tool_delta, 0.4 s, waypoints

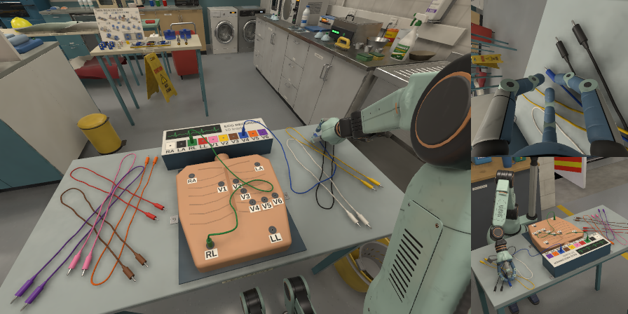R 344 453 570, -5 71 70, 4 70 -71, 20, tips 0 -18 147, 16 9 146, -15 9 146. Base. Head -13 46. Camera 484, 0 72 70, 100 0 0

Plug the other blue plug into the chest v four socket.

R500503520501500500499t500500500i500500500m500500500 E500500
